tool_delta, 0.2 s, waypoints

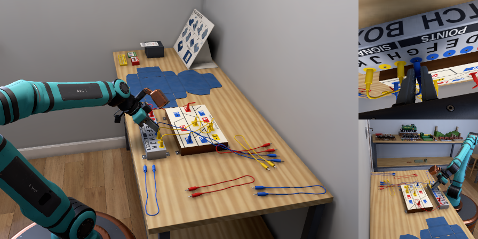R -87 732 1177, 63 76 15, -24 1 97, 10. Camera 1604, 0 51 86, 100 -1 0

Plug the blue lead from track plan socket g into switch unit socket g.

R505499505500501500490
